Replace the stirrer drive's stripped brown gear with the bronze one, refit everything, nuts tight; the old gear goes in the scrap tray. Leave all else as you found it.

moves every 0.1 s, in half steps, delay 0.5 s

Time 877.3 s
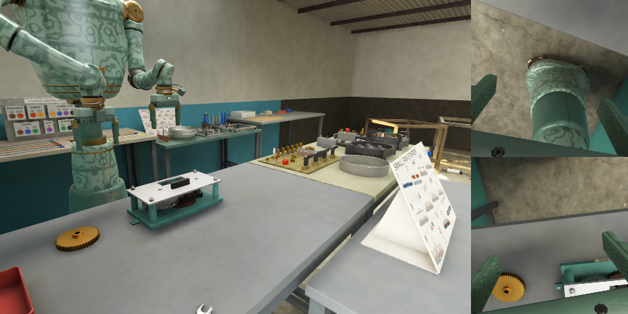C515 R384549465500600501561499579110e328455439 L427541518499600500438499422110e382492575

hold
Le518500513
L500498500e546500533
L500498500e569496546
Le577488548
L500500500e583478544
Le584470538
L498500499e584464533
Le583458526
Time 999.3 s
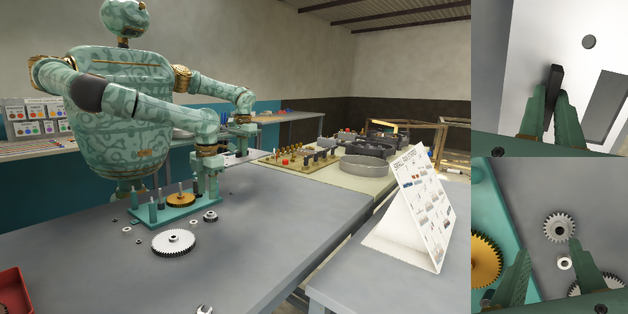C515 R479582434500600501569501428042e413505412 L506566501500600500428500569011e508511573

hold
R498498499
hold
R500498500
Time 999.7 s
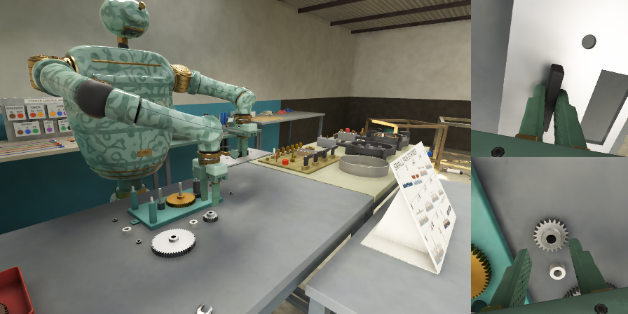C515 R480585433500600500569500428042e414507413 L506566501500600500428500569011e508511573

R500498500
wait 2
R498512499
R498526499
R498536499
R500538500
R500532500
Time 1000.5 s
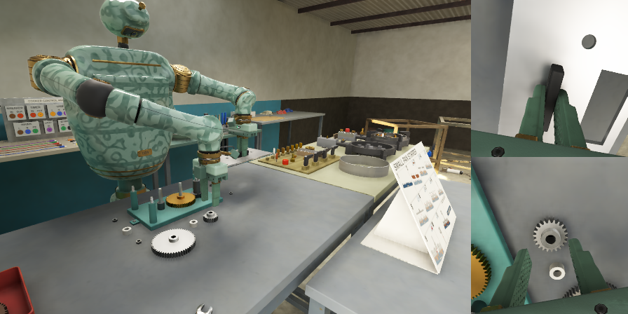C515 R480585433500600500569500428042e414507413 L506566501500600500428500569011e508511574

R497520501
R497508501
hold
hold
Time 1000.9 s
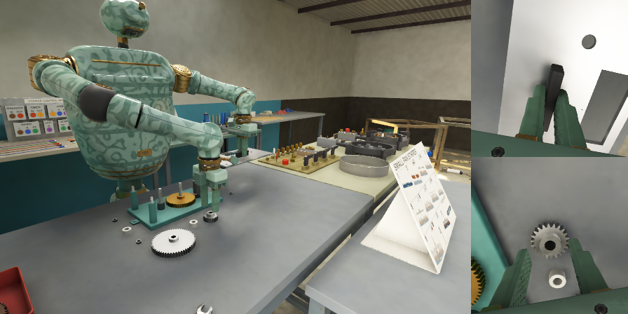C515 R480592433500600500569500428042e414511415 L506566501500600500428500569011e508511573

R500500500500500500460
R498500499500500500460
R497498501500500500464
hold
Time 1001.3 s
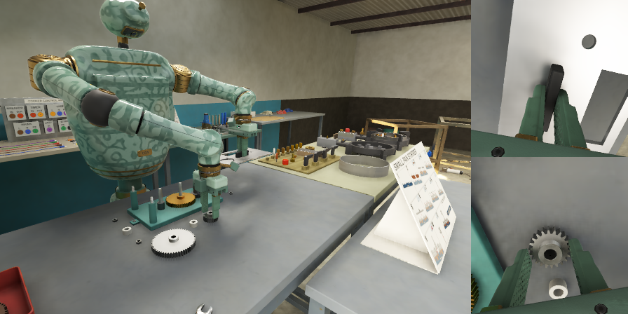C515 R480595433500600500569500428042e414513416 L506566501500600500428500569011e508511573

hold
R500498500
hold
hold
R497486501
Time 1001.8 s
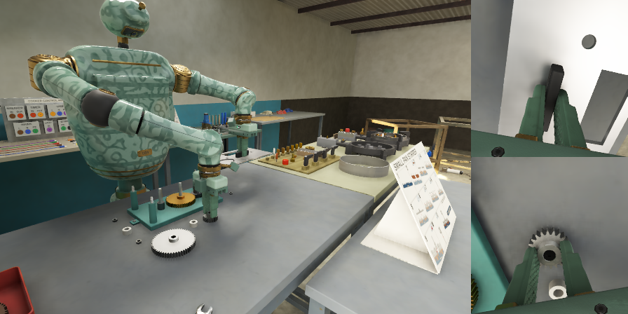C515 R480595433500600500569500428024e414513416 L506566501500600500428500569011e508511574

R496472503
R489448508
R476428517
R456418537500498500500e474454457
R435420553
R421432564502496501500
